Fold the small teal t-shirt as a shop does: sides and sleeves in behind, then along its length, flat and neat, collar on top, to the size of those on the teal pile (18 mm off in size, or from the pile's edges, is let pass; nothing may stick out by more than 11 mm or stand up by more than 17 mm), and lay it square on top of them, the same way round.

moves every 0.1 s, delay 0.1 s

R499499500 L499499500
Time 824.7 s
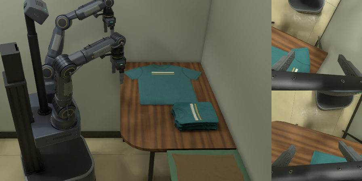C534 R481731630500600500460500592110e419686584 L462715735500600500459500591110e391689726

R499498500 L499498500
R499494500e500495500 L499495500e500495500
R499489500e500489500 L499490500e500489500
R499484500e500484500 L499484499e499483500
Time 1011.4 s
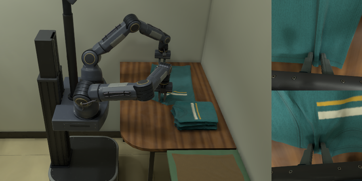C534 R549782648501600500600499494020e516714577 L556782752500600504400500506020e499683714

hold
R499502500
L499503499
hold
R499503499
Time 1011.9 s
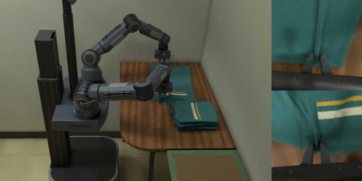C534 R549782648501600500600499494016e516714577 L556782752500600504400500506016e499683714

L499502499
R499503500500500501496 L499502499500500501495
R499502500
hold
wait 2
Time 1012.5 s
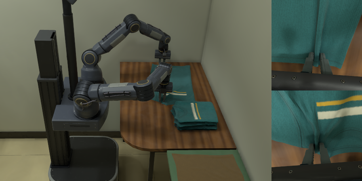C534 R549782648500600500600500494012e516714577 L556782752500600504400499506016e499683714

R499503499 L498503500
hold
L498502500
R499502499500500500494 L498502500500500500494
R499502499500500500494 L498502500500500500494
R499503499499500500494
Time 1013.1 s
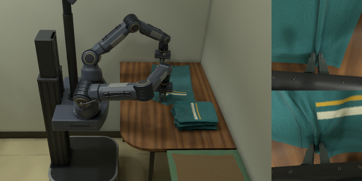C534 R549782648500600500600500494012e516714577 L556782752500600504400500506004e499683714

L498503499
hold
R499502500
L498502499
hold
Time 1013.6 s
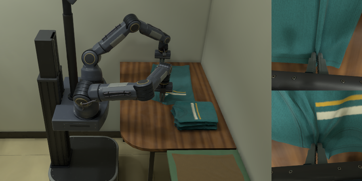C534 R549782648500600499600500494004e517714577 L556782752500600504400500506004e499683714

R499503499
hold
R499502499 L499503500
hold
hold
L498502499
R499503500
hold
hold
R499502499
L498503500
hold
hold
R499503500 L498502499
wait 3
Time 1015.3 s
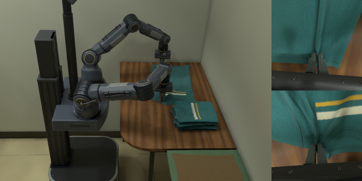C534 R549782648500600499600500494004e517714577 L556782752500600504400500506004e499683714

R499502499 L499503500
hold
hold
L498502500
R499503500
hold
hold
hold
R499502499 L499503499
hold
hold
L498502500
R499503500
hold
hold
R499502499
L499503499
hold
hold
R499503500 L498502500
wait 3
R499502499
L499503499
hold
hold
R499503500 L498502500
hold
hold
R499502499
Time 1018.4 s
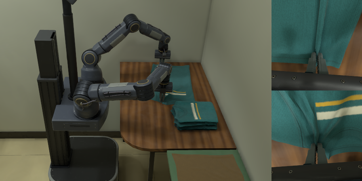C534 R549782648500600499600500494004e516714577 L556782752500600504400500506004e499683714

hold
L499503499
hold
R499503500
L498502500
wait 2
R499502499501500500500 L499502500500501500500
R499501499
R499500499 L498500500
R499498500 L498499500
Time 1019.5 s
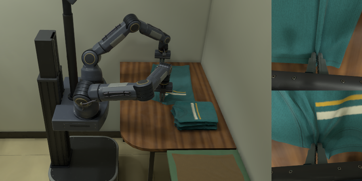C534 R549782648500600500600500494004e516714577 L556782752500600504400500507004e499683714

R499497500 L499497500
R499495500 L499495499
R499491499 L499491499
R500487499 L499487499
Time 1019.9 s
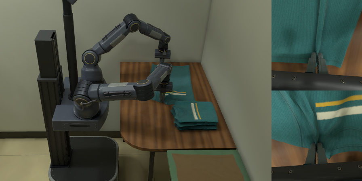C534 R549781648500600500600500494004e516713577 L556781752500600504400500507004e498682714

R501482499500500499500 L499482500500500499500
R502477499500500498500 L499477499500499498500
R502473499501499497500 L499473499500499497500
R502471499501499497500 L500471499500499497500
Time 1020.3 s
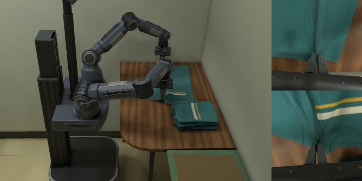C534 R550775647501600500600499494004e515710577 L556774752501600504400501506004e495679713

R503471498500499497500 L500470499500499497500
R504471499500499496500 L500471499500499496500
R504471499500499496500 L500471499500499496500
R504470499500499495500e495490501 L501470499500499495500
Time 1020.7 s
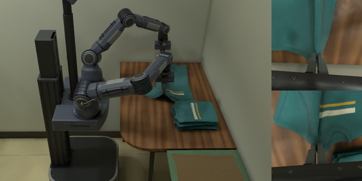C534 R551763647506600501600494495004e512703576 L556763752506600503400506505004e490673713

R506470499500499494500 L503470499501499494500
R507469498500499493500 L503469498501499493500
R508467498500499492500 L504467498500499492500
R508466498500499491500 L504466499500499491500
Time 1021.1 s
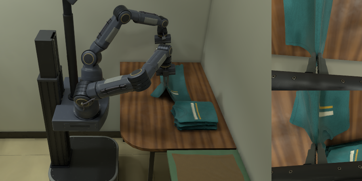C534 R554750647514599501599486497004e510698577 L557750751514599504401514503004e483668713

R510467498501499491500 L505466499500499491500
R511467498501499490500 L506466498501499490500
R511467498500499489500 L507467498501499490500
R511467499500499489500 L508467498500499489500
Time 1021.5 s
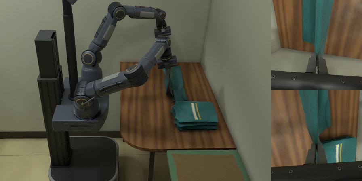C534 R558736646527596501596473498004e506692577 L559736751527596504404527502004e475664714

R512467499500499489500 L508467498500499489500
R512470498501499489500 L508469498500499489500
R512471498501499489500 L509471498501499490500
R512472498500499490500e496495500 L510473498501499490500
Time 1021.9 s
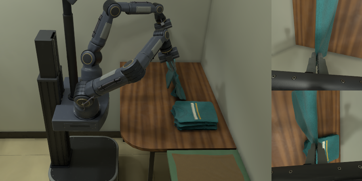C534 R563723645542591501591458500004e502686577 L563723750542591504409542500004e468661715

R512473499500499489500 L510473498500500489500
R512475499500500489500 L511474498500500489500
R514475498501500488500 L511474499501499488500
R515476498501500489500 L513475499501499488500
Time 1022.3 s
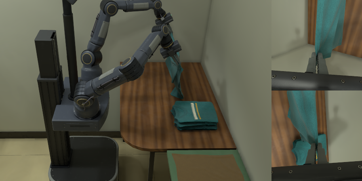C534 R569712645555583502583445501004e500683577 L568712749555584504416555500004e463659716

R516475498500500488500 L514476498500500488500
R516475499500499488500 L515476498500500488500
R517477499500499488500 L515477499501500488500
R517479499501500488500 L516477499501500488500
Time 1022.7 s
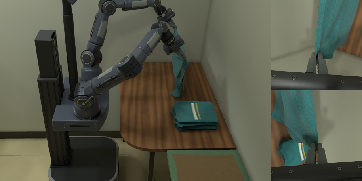C534 R576702644568573502573432501004e498681578 L574702749568574505426568499004e461658717

R517480499501500489500 L516480499501499489500
R517483499501500490500 L515483499500499490500
R517485499500500490500 L516485499500500491500
R516488499500500491500 L516487500501500491500
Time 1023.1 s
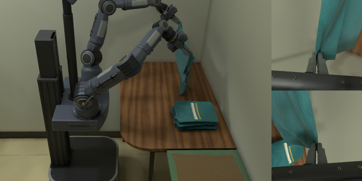C534 R583694643578562502562422501004e497680578 L581694748578562505438578499004e461658717

R515489500501500493500 L515489500501500492500
R514491500501500494500 L514491499500500494500
R514492500500500494500 L514492500500500494500
R514492500500500494500 L515492500501500494500
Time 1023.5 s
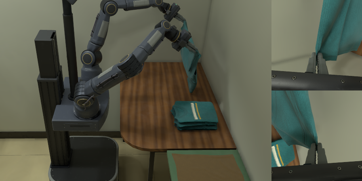C534 R590690643584554502554416501004e498681580 L587690748584554505446584499004e464660717

R514492500501500494500 L513492501501500494500
R514493500501500494500 L514492499500500494500
R514494500500500495500e507508504 L514493500500500495500
R514493499500500495500 L514494500500500495500
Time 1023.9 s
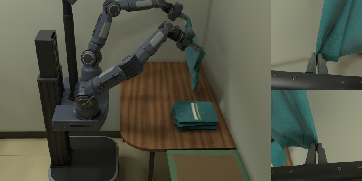C534 R597687643589546503546411501004e500682581 L594687748588546506454589499004e468661718

R514494500501500495500 L514495500501500496500
R514495500501500496500 L514494500501500496500
R514496500500500496500 L514495500501500496500
R514496500500500497500 L514496500500500496500
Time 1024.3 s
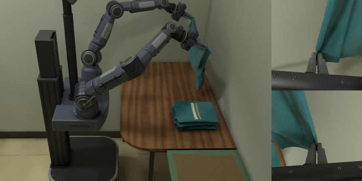C534 R603685643591541503541409501004e502685583 L600685748591541506459591499004e473664718

R514497500500500498500 L514497500
R513498500500500498500 L513497500500500498500
R508499500 L508498500
hold
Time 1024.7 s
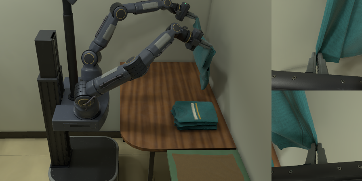C534 R609684643592538502538408501004e505687587 L607684748592538506462592499004e478667718

hold
hold
hold
hold
